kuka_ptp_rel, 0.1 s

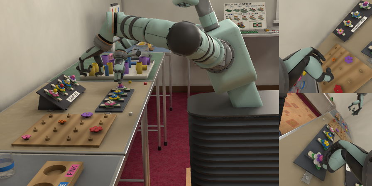R joints 101 68 -76 110 121 -57 -10, 533 -86 43, 3 -1 -100, 12 99 -1, 0, tips 14 34 90, 17 43 91, 6 36 63. L joints 117 103 -79 121 107 -80 71, 548 316 173, 0 0 -100, -100 1 0, 16, tips 14 -20 91, 14 -59 92, 6 -36 63. Torso joints 81. Base. Camera 205 1478 453, 15 -95 -28, -99 -14 -4

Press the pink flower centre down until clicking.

R: PTP_REL {A1 -0.22, A2 -0.09, A3 -0.05, A4 0.01, A5 -0.30, A6 0.20, A7 -0.02}
R: SET_thumb({thumb_x 2.0, thumb_y 6.6, thumb_z -6.5})
R: SET_index({index_x 2.5, index_y -5.4, index_z -7.4})
L: PTP_REL {A1 0.01, A2 -0.05, A3 0.00, A4 -0.06, A5 0.01, A6 -0.02, A7 0.00}
L: GRIP(15.7)
